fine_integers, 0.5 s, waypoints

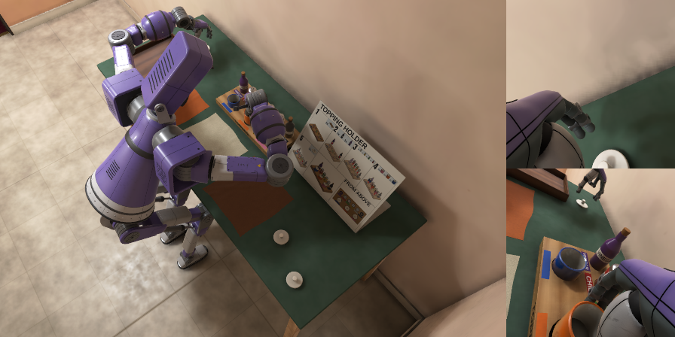R 482 -27 85, 1 0 -100, 49 87 0, 50, tips 15 14 124, 24 79 125, 6 79 125, -10 42 56. L 585 505 61, 0 0 -100, -96 -29 0, 75, tips 15 -1 125, 24 -91 125, 7 -92 125, -10 -40 66. Base. Camera -140 -892 1367, 31 42 -85, 80 -60 -1
48212,-2743,8474,7943,30330,-13,5035,1478,1362,12433,2392,7899,12533,631,7896,12518,-994,4231,5649,58514,50481,6082,-25262,18662,64,7518,1457,-125,12450,2410,-9132,12542,664,-9155,12518,-975,-4027,6604,0,0,0

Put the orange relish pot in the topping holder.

48156,-2839,6622,7945,30283,-47,3590,1601,3601,12038,2264,6658,12350,617,6751,12238,-989,4152,5703,58502,50496,6093,-25140,18759,50,7489,1466,-208,12452,2407,-9150,12541,660,-9173,12520,-979,-4051,6593,-50,-21,0
